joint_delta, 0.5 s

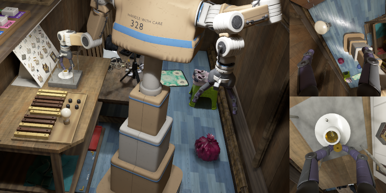R joints -3 14 109 67 5 -80 -21, -87 -622 65, 1 -1 -100, -4 -100 1, 17, tips 0 -17 145, 0 16 145. L joints 129 45 -125 92 -83 26 -140, 400 393 467, 0 0 -100, 0 -100 0, 126, tips 0 75 146, 0 -74 147. Torso joints 735. Base. Camera 1339 476 1113, -77 -29 -57, -40 91 7

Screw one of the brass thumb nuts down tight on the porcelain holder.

R484496496500421497418505t500498500i500502500 L500500500501500500500500 B500500500
